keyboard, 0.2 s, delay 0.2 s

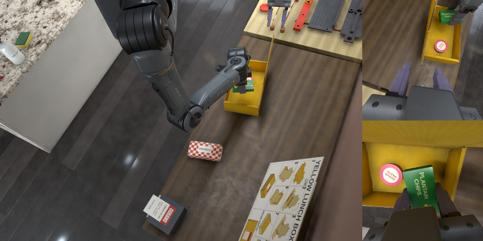R 91 1098 718, 11 99 -1, -3 -1 -100, 50. L 254 972 940, -15 80 -58, -96 2 28, 47. Base. Camera 2015, -15 88 45, 99 17 0

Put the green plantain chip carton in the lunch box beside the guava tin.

R> d1 f40 x2
